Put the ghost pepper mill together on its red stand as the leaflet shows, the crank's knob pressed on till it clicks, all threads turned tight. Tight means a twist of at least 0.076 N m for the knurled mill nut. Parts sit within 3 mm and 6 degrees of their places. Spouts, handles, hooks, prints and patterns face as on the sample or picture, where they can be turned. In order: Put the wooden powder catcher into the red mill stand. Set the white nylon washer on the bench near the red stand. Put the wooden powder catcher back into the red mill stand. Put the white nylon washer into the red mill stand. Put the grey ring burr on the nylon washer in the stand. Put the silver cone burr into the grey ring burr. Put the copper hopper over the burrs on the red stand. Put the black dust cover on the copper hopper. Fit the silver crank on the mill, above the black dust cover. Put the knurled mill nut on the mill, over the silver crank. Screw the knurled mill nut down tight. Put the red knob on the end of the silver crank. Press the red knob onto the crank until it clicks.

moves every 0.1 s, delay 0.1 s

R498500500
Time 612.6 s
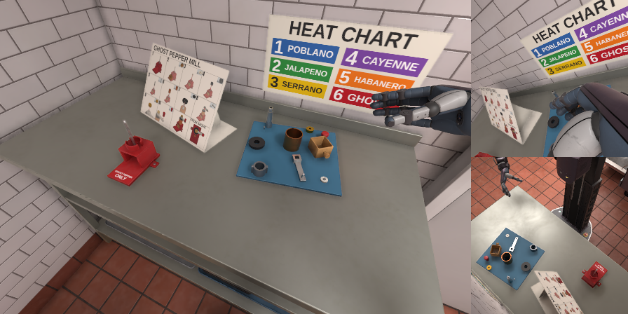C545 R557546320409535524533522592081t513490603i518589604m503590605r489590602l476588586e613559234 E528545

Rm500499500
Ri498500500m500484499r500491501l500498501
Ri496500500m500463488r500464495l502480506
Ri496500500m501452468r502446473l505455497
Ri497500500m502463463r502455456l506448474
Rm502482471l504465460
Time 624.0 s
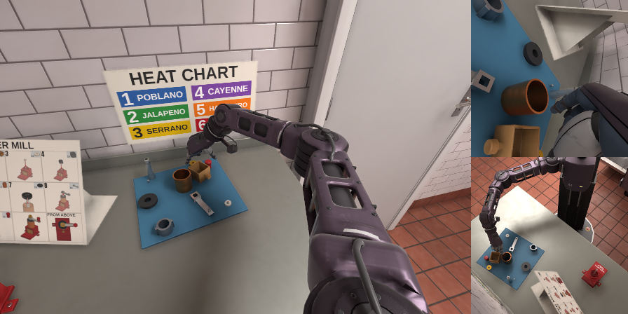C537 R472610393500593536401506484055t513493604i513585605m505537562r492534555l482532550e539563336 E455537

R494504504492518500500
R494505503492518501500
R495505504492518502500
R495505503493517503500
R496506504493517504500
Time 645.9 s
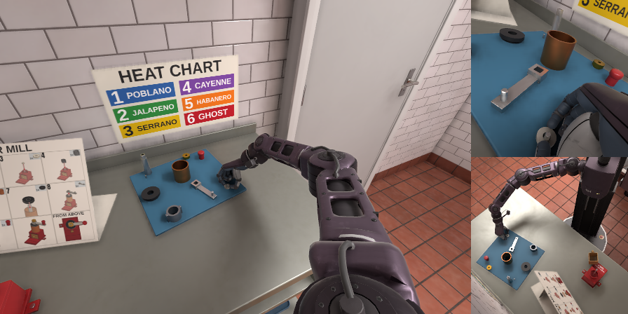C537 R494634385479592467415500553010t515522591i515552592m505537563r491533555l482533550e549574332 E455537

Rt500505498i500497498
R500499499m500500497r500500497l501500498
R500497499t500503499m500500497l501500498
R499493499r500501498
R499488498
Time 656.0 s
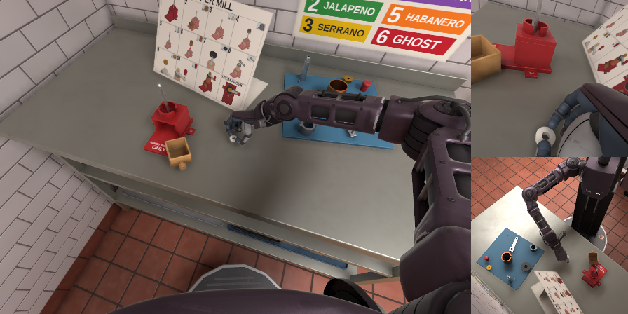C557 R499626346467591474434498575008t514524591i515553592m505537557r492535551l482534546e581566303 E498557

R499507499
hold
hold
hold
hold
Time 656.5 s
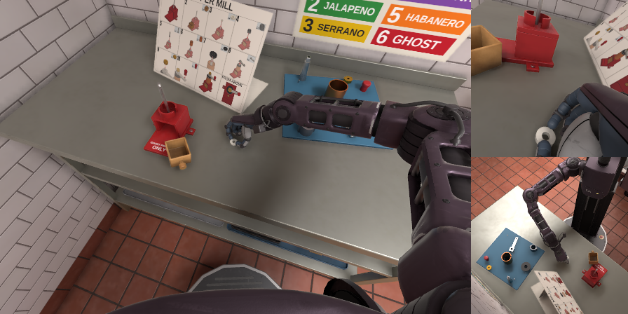C557 R500629346467591474434498575008t514524591i515553592m505537557r492535551l482534546e580569303 E498557

hold
R498500499
hold
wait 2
R499499499t500501500i501498499
R499498499t500499500i500499500
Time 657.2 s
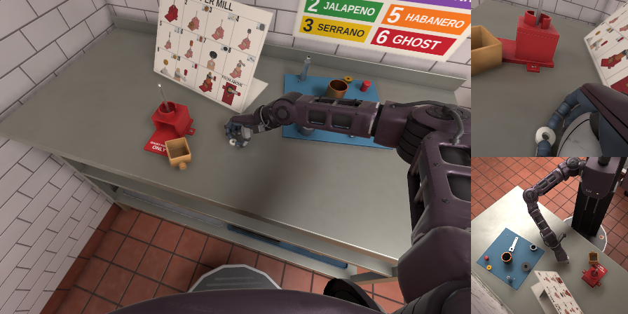C557 R499629346467591474434498575008t514524591i515553592m505537557r492535551l482534546e580569303 E498557

R499496500t500498500i500502500
R499494499t499495501i499505500
R499490498501499499500t499493500i499510500m500500501r500500501l500500501
R498486497502497498500t499495500m500500503r500499502
R496484495504493497500m500500504r500499504
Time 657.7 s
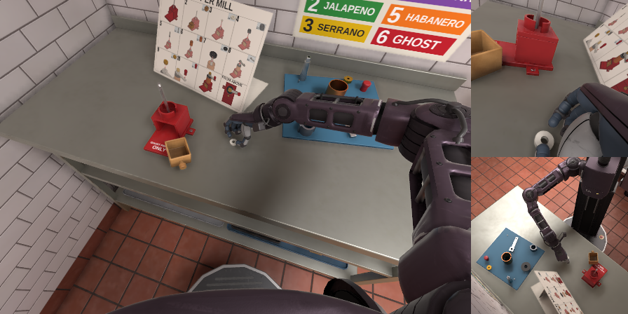C557 R499626346468591474434498575015t514519591i514557592m505537557r492535551l482534546e580567303 E498557

R495483494506490496500r500499503l500500501
R494485493509487495500m500500502l500500501
R493487492510485494500r500500502l500500501
R492489491511485494500m500500501r500500501l500500501
R492488491511485495500
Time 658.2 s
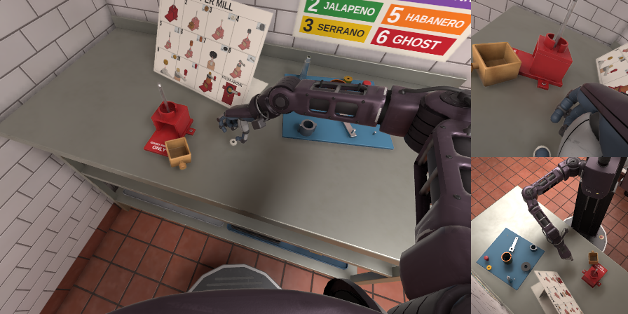C557 R497619343479596481421495560020t513516591i514562592m505537562r492534555l482534548e580562304 E498557

R492488490512485495500
R491488490512485496500l501499502e497490503
R490489490512485497500e497489503
R489490490512485497500l500499501
R488490489513485497500
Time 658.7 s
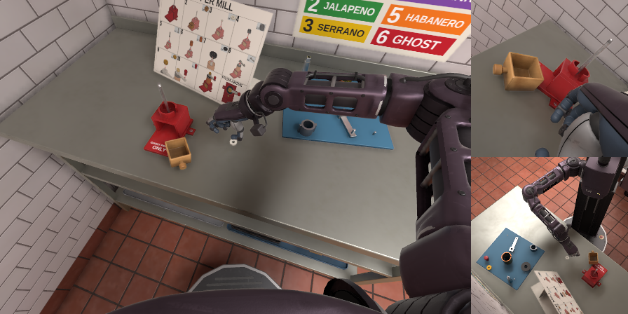C557 R494613340490600498407492535020t513516591i514562592m505537562r492534555l482533550e578557306 E498557

R487490490513486498500
R486490489513486499500
R485491489513486500500l501500500
R484492489513486500500
R482493489514486501500
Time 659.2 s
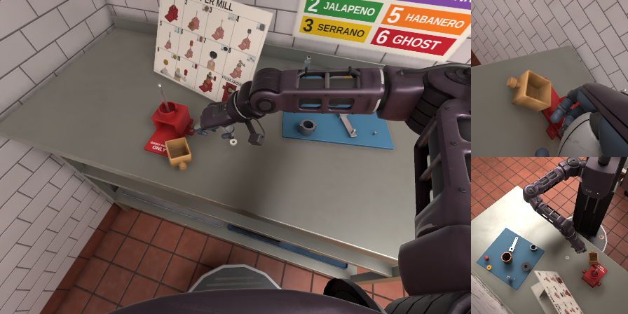C557 R486608335491597521401489505020t513516591i514562592m505537562r492534555l482533550e575554308 E498557

R481495488514486502500
R480496488513486502500
R479499486513486503500
R478502485513486503500
R479504485512488504500
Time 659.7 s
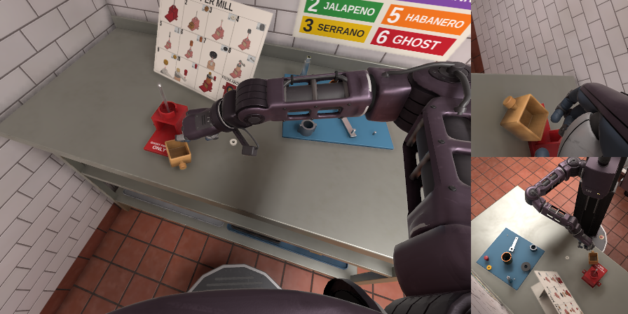C557 R477606330481590539403488480020t513516591i514562592m505537562r492534555l482533550e572556309 E498557

R481505486510490503500
R486505488507493502500
R491503492504496501500
R496502496502498501500
R498501498
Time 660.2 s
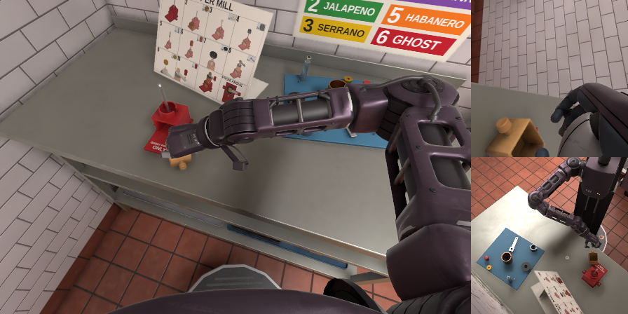C557 R469608324470582549408488463020t513516591i514562592m505537562r492534555l482533550e568561310 E498557

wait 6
Ri499501501
Rt501496506i499506507
Rt501487512i498516512
Rt500477512i500521511
R499501499t500478507i501517506
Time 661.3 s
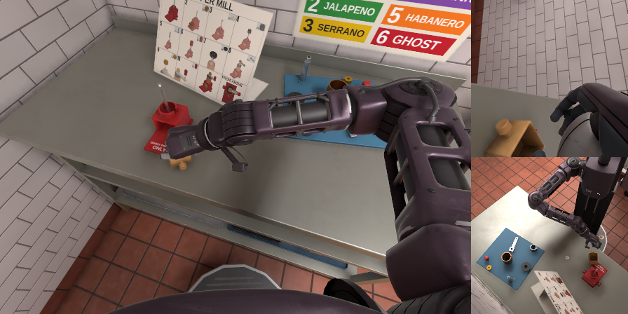C557 R469608324469581549408488462033t514509600i512574602m505537562r492534555l482533550e568562310 E498557

Rt499486501i501511500
R499500499t499493499
hold
hold
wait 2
R497503502t500505501i500495501
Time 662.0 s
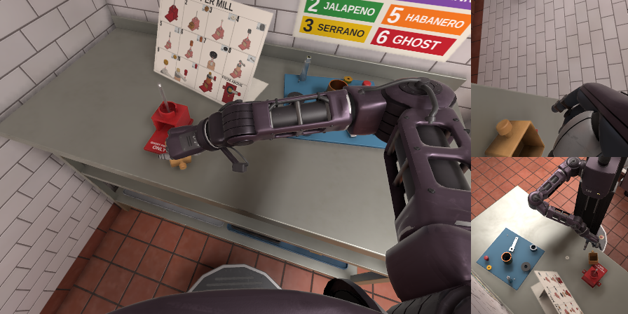C557 R469608324469581549408488462060t513489603i513587604m505537562r492534555l482533550e568562310 E498557

R495506506
R492512511t500506501i500495500
R489515514t500505501
R490516513t500506501i500499500m500500498r500500498l500500498
R492515509500501501500t500502501i500505499m499500500r500500501l499500500
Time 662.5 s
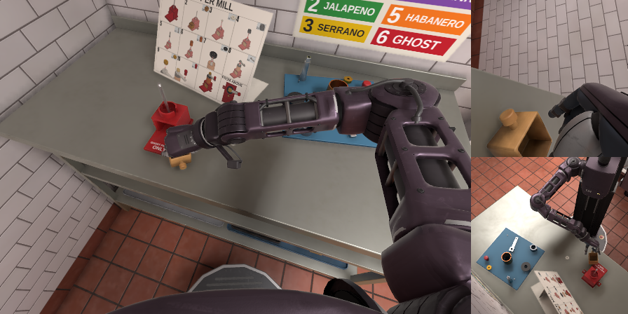C557 R465614329469581549408488462048t513496605i513578607m505537562r492534555l482533550e564563311 E498557

R495511505t500505501i500502500m500500499r500500499l500500499
R498506502500500500500m500500498r500501498l500501498
R499502500r500500497
Rm500500497
Rm500500497r500500498l500500498
hold
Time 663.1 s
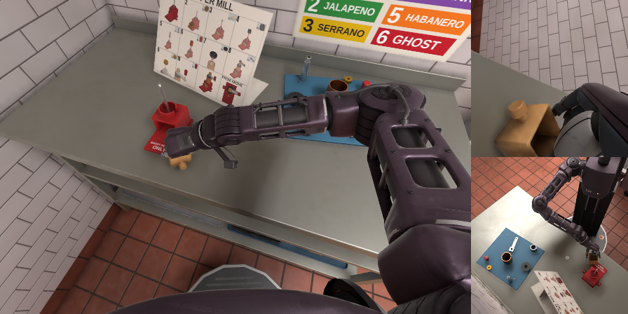C557 R464618331469581549408487462043t513502606i513579607m505537559r492534552l482534547e561566312 E498557

hold
Rt500499499i500501499m500500505r500500504l500499504
hold
hold
Rt500501499i500499499
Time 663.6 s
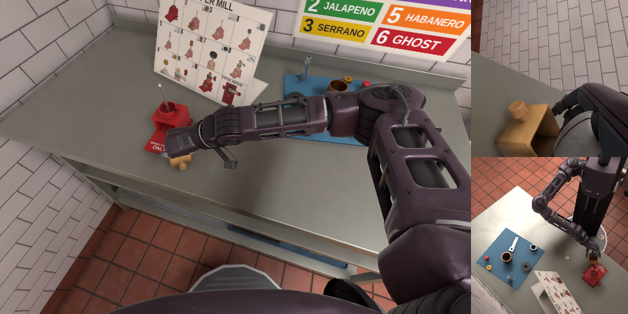C557 R464618331469581549408487462044t513501605i513579606m505537561r492534555l482533549e561566312 E498557

Rt500503499i500497499
Rt500503500i500497500
Rt500505500i500495500
Rt500505500i500494500
Ri500496500
Rt500503500i500495500
hold
Rt500508500i500490500m500500498r500500498l501500499
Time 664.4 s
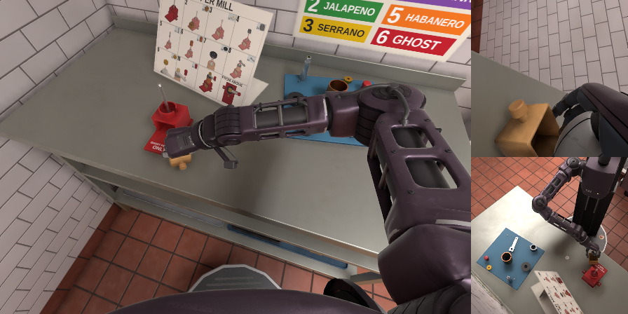C557 R464618331469581549408487462035t513507604i513572605m505537562r492534555l482533550e561566312 E498557

Rt501514499i501486499m500500497l501500498
Rt501515499i501485499r500500497
R499499499t501517498i501485498m500500497l501500498
R499497499i501484498m500500497r500500498l501500498
R499493499r500500498
R499488499m500500497r500500498l500500498
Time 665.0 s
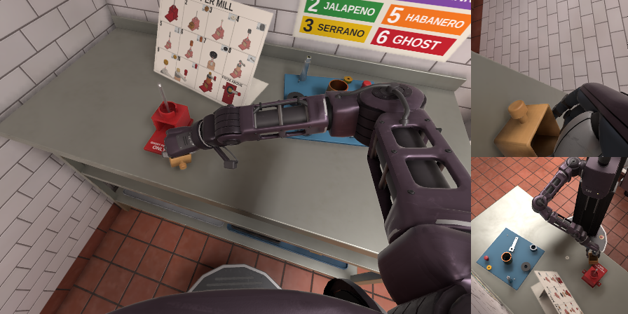C557 R464617331469581549408487462033t513508604i513571605m505537558r492534552l483533547e561565312 E498557

R497485500500502499500
R495483500500505499500m500500498r500500498l500500498
R492485500499508498500m500500498r500500498
R489488501498512496500
R486491503498516496500
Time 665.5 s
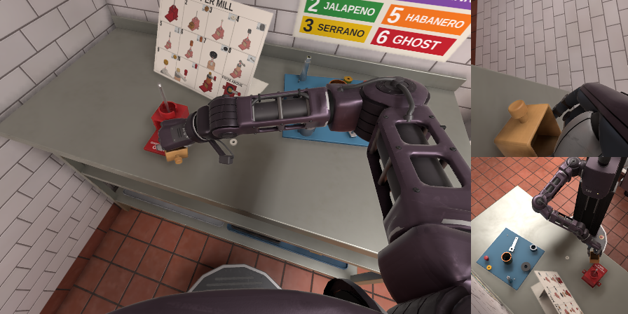C557 R462610332473582550406489469033t513508604i513571605m505537555r492534549l483533545e560564312 E498557

R484494505498518496500m500501499r499501499l500501499
R483497506498519496500
R483500508498519496500
R483503509497519497500e468502502
R483505510497519497500r500501499l500501499
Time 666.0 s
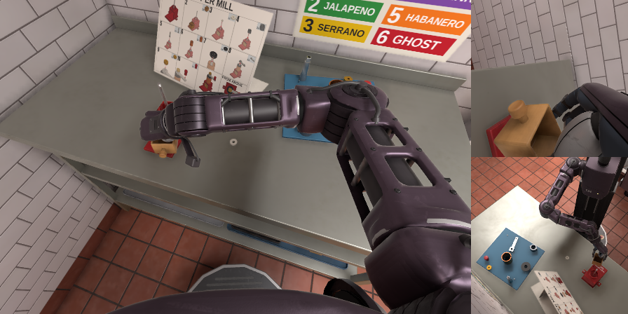C557 R456608335496586551400495500033t513508604i513571605m505538553r491534548l482534544e547567314 E498557

R484506511498518498500
R487507510498515499500
R490506508499511499500
R494504505499507499500
R497502503500504499500
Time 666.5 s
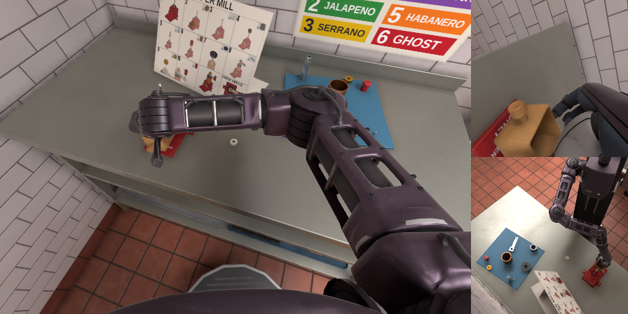C557 R449611340513588545404499529033t513508604i513571605m505538553r491535547l482535543e533569313 E498557

hold
R499499499
hold
hold
R500502501
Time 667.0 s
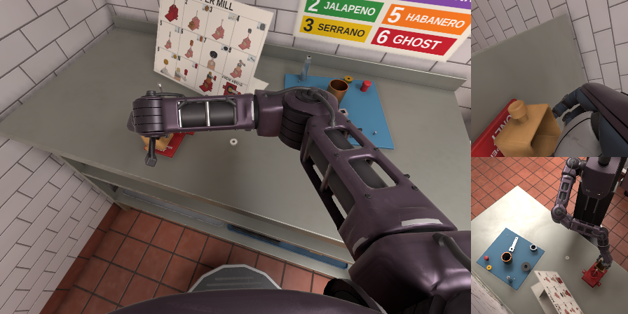C557 R448612341515588544405500532033t513508604i513571605m505538553r491535547l482535543e531569313 E498557

R500505502500499500500
R500508503
R501510503500499499500
R501509502
R500505500
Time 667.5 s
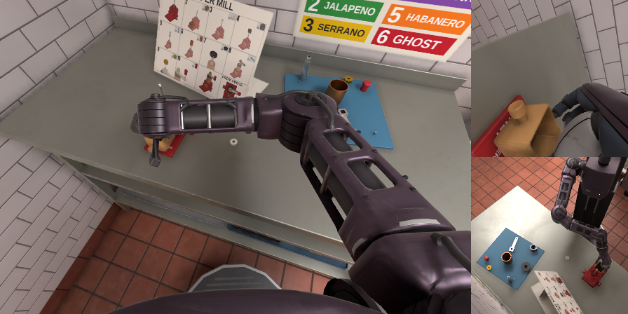C557 R449615343516588545405501531033t513508604i513571605m505538553r491535547l482535543e531570313 E498557

R499502499
hold
hold
R500500499
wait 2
R501499502
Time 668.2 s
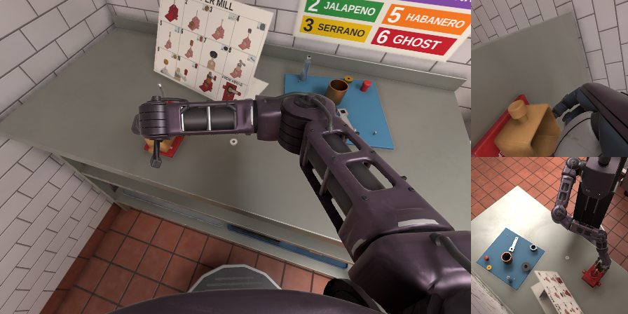C557 R449617343515588545405501531033t513508604i513571605m505538553r491535547l482535543e531571313 E498557

R502499504500501499500
R503499506
R502499507
R502499507
R502500506t499516498r500501499
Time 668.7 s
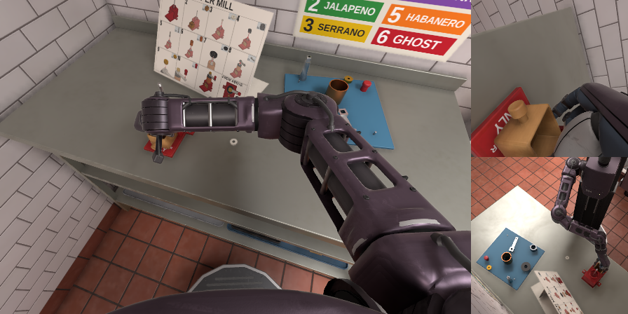C557 R450616346517588544405502532033t513508604i513571605m505538553r491535547l482535543e531571313 E498557

hold
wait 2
R499499499t501508500i501492500
Rt501500500i500499500
R498499496t500498500i500502500
R497499492t500496500i500504500
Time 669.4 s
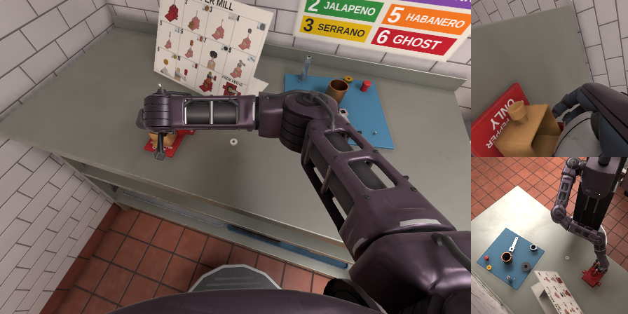C557 R450616347517588544405502532035t512507604i513572605m505538553r492536547l482535543e531570313 E498557

R493500484500500501500t500493500i500508500m500499502r500500501l500500501
R489500478t500493500m500499505r500498505l500499504
R483502475501500501500t501496500i500504500m500498506r500499504
R478505477m500499506r500499506l500499502
R476506483500500501500i500499500m500500505r500499504l501498503e478503494
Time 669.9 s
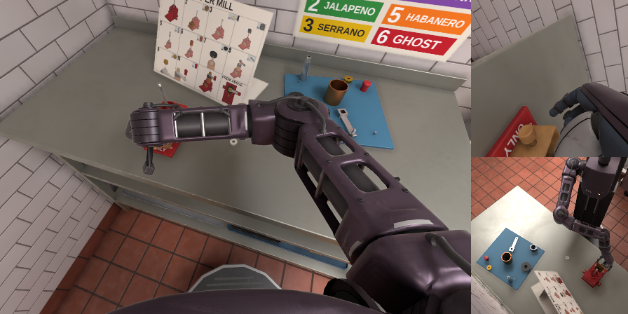C557 R445617338515588545405500532045t512500604i513579605m505536558r492535551l482534546e528572312 E498557

R478506492r500499504l501499503
R485505501r500500502
R492503507
R500501512r500500501l500500501
R504500515
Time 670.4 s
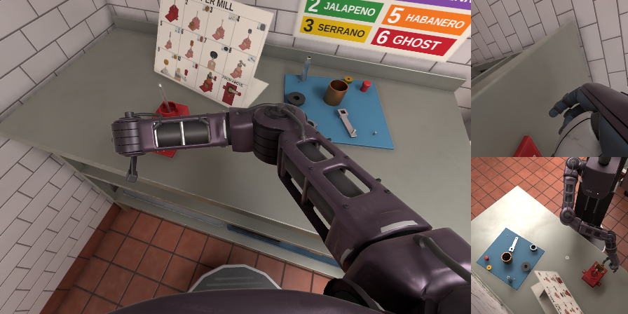C557 R437620338515588545405500532045t513500604i513578605m505537562r492534555l482533549e519574309 E498557

R506500517
R506499518
R506499517
R505499514
R504500510
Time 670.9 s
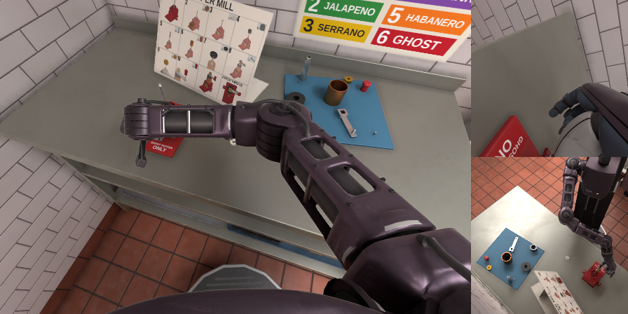C557 R440620347515588545405500532045t513500604i513578605m505537562r492534556l482532550e521573310 E498557

R502500507
R500499503
R499497498
R498496494t499501500
R497495491
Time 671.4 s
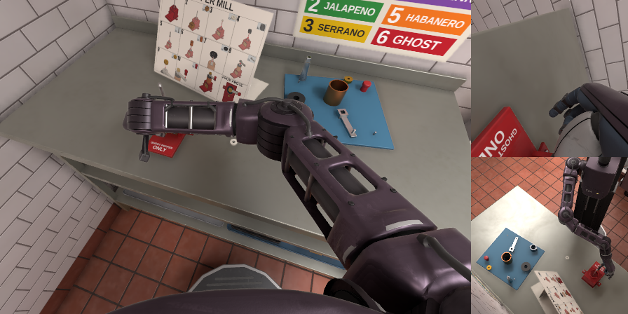C557 R440619349515588545405500532045t513500604i513578605m505537562r492534556l482532550e521572310 E498557

R497496491
R498497493
R499498496
hold
hold
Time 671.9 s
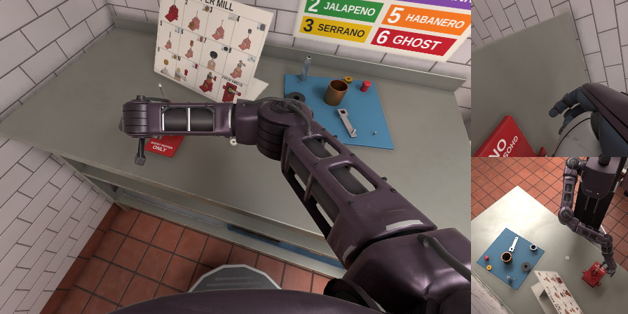C557 R439618346515588545405500532045t513500604i513578605m505537562r492534556l482532550e521572310 E498557

hold
Ri500501500
Rt500497500i500503500
Rt500494500i500507499
Rt500491499i500509499
Rt500492499i500507499
Ri500504499
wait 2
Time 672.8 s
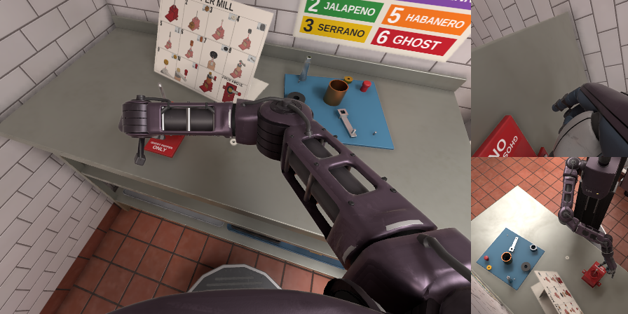C557 R439618346515588545405500532060t512490603i513589604m505537562r492534556l482532550e521572310 E498557

hold
R504496497499500500500t500508501i499493499
R509493495498499501500t500511496i500487491
R518487492495497502500t500512494e524491508
R529483490492496503500t500512488i501490487
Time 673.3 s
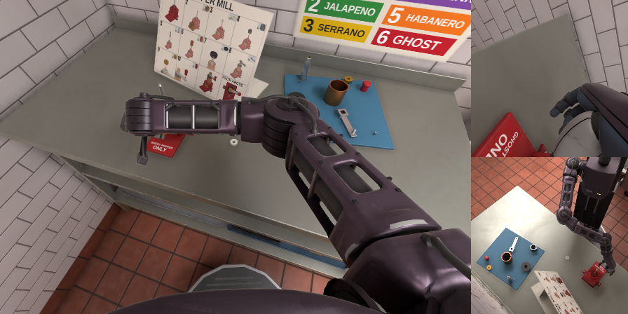C557 R442616345513589543405499531044t513499603i512575602m505537562r492534556l482532550e524572311 E498557

R540480491488495505500t501512489i501491493
R548480493484495506500t501512492i501490496
R552483499482496506500t501511496i501491499
R552488505482496505500t499502500i500496499
R550495510481497505500t500503499i501494498m500500499r500500498l500501499
